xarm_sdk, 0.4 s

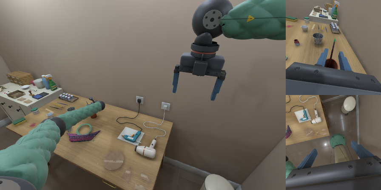R 543 26 702, 0 0 -100, 0 -100 0, 110. L 873 930 163, 24 90 -36, 97 -26 1, 35. Camera 149 41 917, 78 33 -53, 39 -92 0
right.set_servo_cartesian([543.4, 26.0, 702.3, 179.9, 0.1, 0.0])
right.set_gripper_position(850)
left.set_servo_cartesian([872.9, 929.9, 162.7, 179.1, -68.8, 75.8])
left.set_gripper_position(270)

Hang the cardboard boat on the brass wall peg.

right.set_servo_cartesian([542.0, 25.9, 703.1, 179.9, 0.1, 0.0])
left.set_servo_cartesian([862.0, 889.6, 180.3, 179.1, -68.7, 75.9])
left.set_gripper_position(309)
